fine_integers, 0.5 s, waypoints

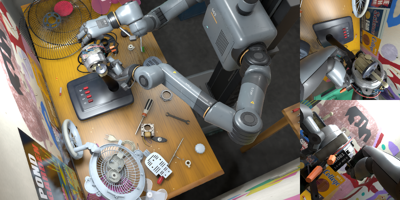R 675 -89 391, 64 -10 -77, 76 21 61, 0, tips 15 44 121, 24 50 124, 6 49 121, -14 43 56. L 618 1 373, 51 -86 10, -14 3 99, 0, tips 17 -36 108, 24 -53 109, 6 -44 73, -13 -41 64. Base. Camera 675 587 1384, -16 -35 -93, -94 33 4
67518,-8886,39061,16011,19234,4702,0,1510,4442,12148,2373,4980,12393,560,4927,12105,-1360,4325,5618,61793,65,37328,14549,3179,5211,0,1660,-3627,10760,2447,-5317,10932,560,-4373,7256,-1318,-4051,6427,0,0,0

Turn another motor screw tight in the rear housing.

67391,-8753,39284,15989,19247,4683,15,2150,7250,10593,2274,3190,11480,560,4061,11571,-1338,4264,5654,61921,107,37217,13738,-112,7842,0,2121,-5509,9670,2344,-3479,9515,560,-4378,6682,-1324,-4054,5854,-8,2,1
